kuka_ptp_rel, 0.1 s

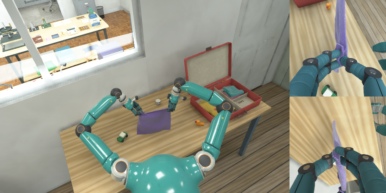R joints 142 68 -84 92 -53 89 59, 486 -105 322, 1 27 -96, -100 1 -1, 0, tips 0 -7 146, 12 2 146, -12 6 147. L joints 125 75 -67 97 -50 80 -124, 486 103 323, 0 -56 -83, -100 1 -1, 0, tips 0 12 145, 12 -2 147, -12 -2 145. Torso joints 395. Base. Camera -478 44 1334, 74 1 -67, -7 -99 -9

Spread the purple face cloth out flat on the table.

R: PTP_REL {A1 0.22, A2 -0.38, A3 -0.09, A4 -0.45, A5 -0.03, A6 0.62, A7 -0.01}
L: PTP_REL {A1 -0.02, A2 0.06, A3 0.01, A4 0.02, A5 0.03, A6 0.00, A7 -0.04}
